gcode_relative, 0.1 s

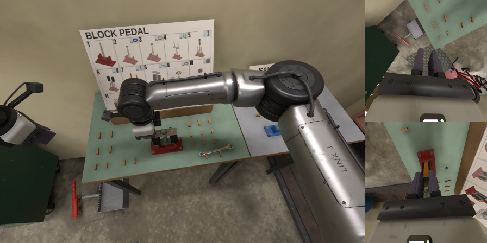R 471 67 138, 0 0 -100, 100 0 0, 15. L 470 346 202, 13 -11 -98, -65 -76 0, 15. Base. Head -8 60. Camera 226 -9 610, 49 -7 -87, -14 -99 0

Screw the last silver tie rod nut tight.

T1 G91 G1 X-3.1 Y-1.1 Z-0.3 A0.0 B0.0 C13.1 S15.4
